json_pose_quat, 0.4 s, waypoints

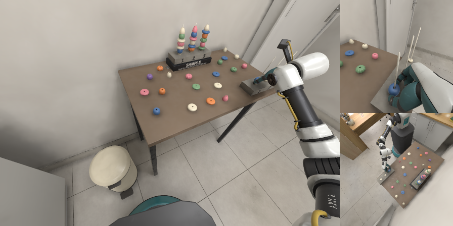R 584 -589 60, 47 19 -86, 36 -93 0, 15, tips 15 26 124, 15 67 125, 7 45 63, -10 43 56, -22 41 51. Base. Head -14 37. Camera 206 -26 409, 59 -19 -79, -24 -97 6
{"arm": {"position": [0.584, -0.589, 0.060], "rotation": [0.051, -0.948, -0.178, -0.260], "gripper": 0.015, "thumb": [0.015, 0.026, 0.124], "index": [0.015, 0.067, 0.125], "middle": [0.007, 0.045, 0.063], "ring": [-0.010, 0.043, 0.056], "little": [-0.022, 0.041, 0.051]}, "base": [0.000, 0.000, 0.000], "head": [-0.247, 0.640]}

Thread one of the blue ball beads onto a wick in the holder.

{"arm": {"gripper": 0.022, "thumb": [0.015, 0.022, 0.124], "index": [0.015, 0.071, 0.125], "middle": [0.007, 0.045, 0.064], "little": [-0.021, 0.041, 0.051]}}
